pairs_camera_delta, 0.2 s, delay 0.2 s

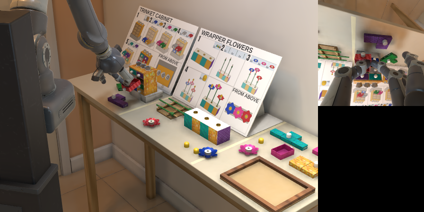R -137 -96 1940, 34 55 76, -75 -33 57, 0, tips 0 -12 175, 30 95 176, 0 8 177, -30 95 176. Base. Camera 1680, -2 -89 -45

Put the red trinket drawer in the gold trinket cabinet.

position x=+11 y=-2 z=+7 rotation rx=-0.1 ry=+0.0 rz=+0.0 thumb thumb_x=+0 thumb_y=+7 thumb_z=-3 index index_x=+0 index_y=-1 index_z=+0 middle middle_x=+0 middle_y=-11 middle_z=-5 ring ring_x=+0 ring_y=-1 ring_z=+0 | base forward=+0 left=+0 turn_left=+0.0
